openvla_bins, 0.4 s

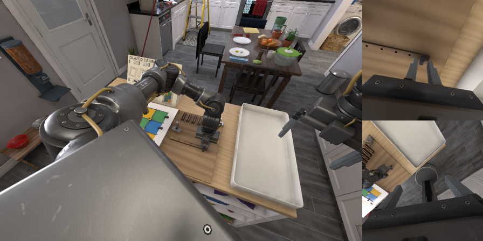R 319 67 353, 0 64 77, 67 57 -48, 110. L 131 133 771, 0 65 76, 94 26 -22, 24. Base. Head 48 50. Camera 1619, 0 -64 -77

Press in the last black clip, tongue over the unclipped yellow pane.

128 128 128 128 128 128 255 128 129 129 128 128 128 55 128 128 128 128 128
